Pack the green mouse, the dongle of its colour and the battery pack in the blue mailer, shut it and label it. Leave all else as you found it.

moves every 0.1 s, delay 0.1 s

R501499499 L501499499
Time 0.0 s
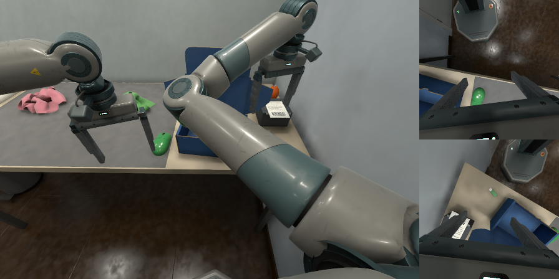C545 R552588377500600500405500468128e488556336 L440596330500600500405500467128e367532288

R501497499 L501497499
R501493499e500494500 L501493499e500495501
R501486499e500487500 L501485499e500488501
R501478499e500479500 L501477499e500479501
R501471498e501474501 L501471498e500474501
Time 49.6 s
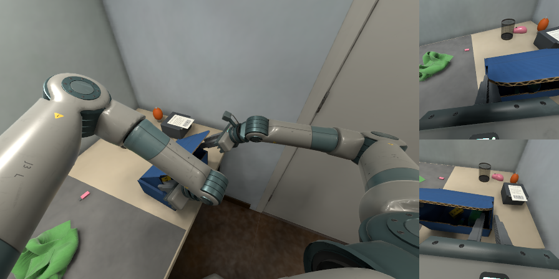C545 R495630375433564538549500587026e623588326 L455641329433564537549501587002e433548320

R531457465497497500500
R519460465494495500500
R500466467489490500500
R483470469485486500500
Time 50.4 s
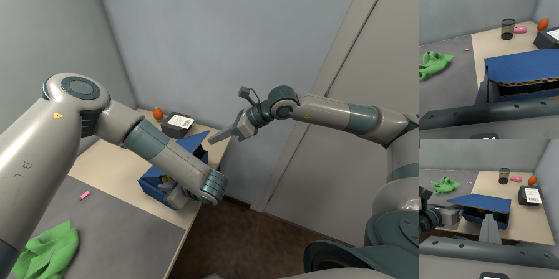C545 R497607354428569508530521593000e624576330 L454641329433564537549501587002e433548320

R475499475489495490500
R479506480491498489500e464500529
R488511486e478500517
R497514491497500496500
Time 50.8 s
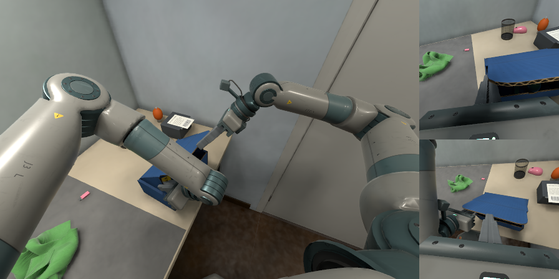C545 R488606346436577493527530591000e612575339 L455640329433564537549501587002e433548320

R504514494
R505514494
R503511495
L500499499500500499524
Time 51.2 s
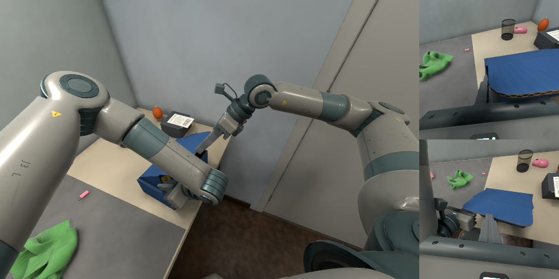C545 R489610344438578492528531591000e613575338 L454639329433564537549501587002e433547320

hold
hold
hold
hold
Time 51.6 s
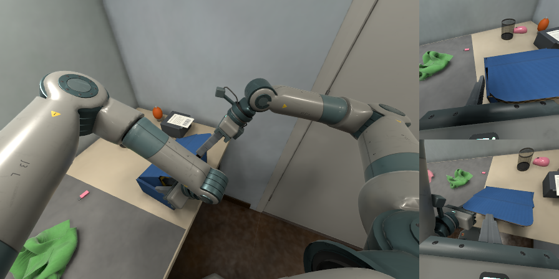C545 R490611344438578492528531591000e614576338 L455639329433564537549500587026e432547320

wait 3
L498500498
L497500499
hold
hold
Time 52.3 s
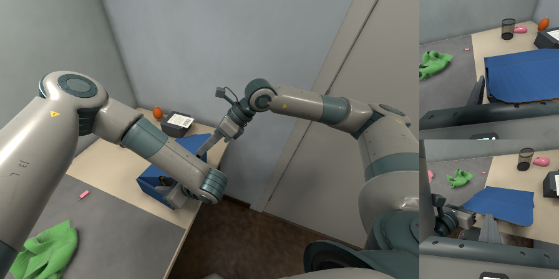C545 R490611344437578492528531591000e614576338 L454640329433564537549500587026e432547320

hold
hold
L511493492e504510500
Re499500501 L520487485500501500500e504519502
L519486477495504500500e503509501
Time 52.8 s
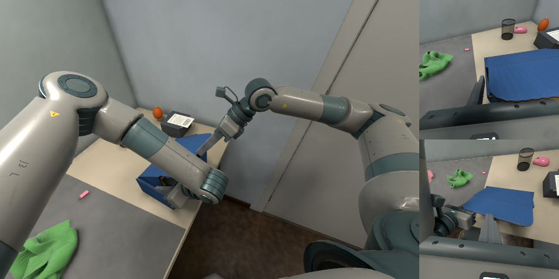C545 R490610344438578492528532591000e614575338 L457637328433564538549500587026e433548320

R499498499 L508488474490507499500e498490500
L494492477485508497500e486478497
L483491484484508494474e466469494
L472487499484505490500e441465487
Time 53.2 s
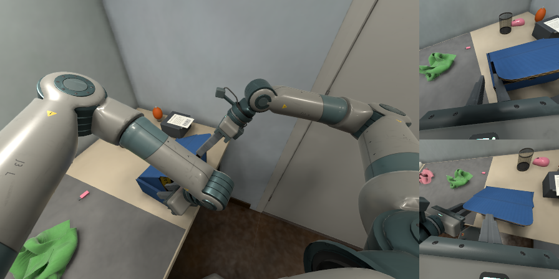C545 R490611344437578492528531591000e613576338 L457635320438571533557511581021e428545320

L464481513485501486500
L461478522486499483500
L461477526487498482500
L466484531489498481500
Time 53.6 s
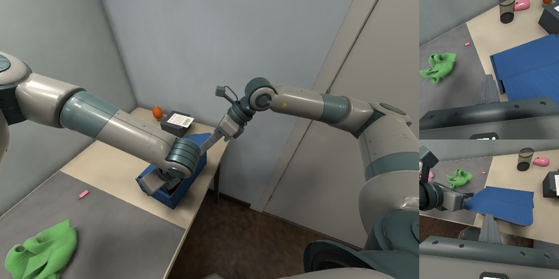C545 R490611344438578492528531591000e614575338 L445627326453586520560515579000e400533311

L474493538492497480500
L484506547497497480500e454514477
L492515555501496480500
L496521559504495480500
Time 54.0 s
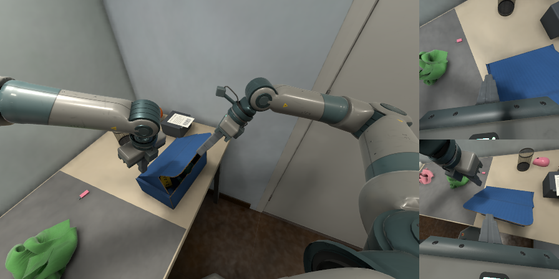C545 R490611344438578492528531591000e615575338 L439628342474596512559506580000e382536302

L498523561504495480500
L499523562505495479500
L499523560505495480500
L499525553504495482500
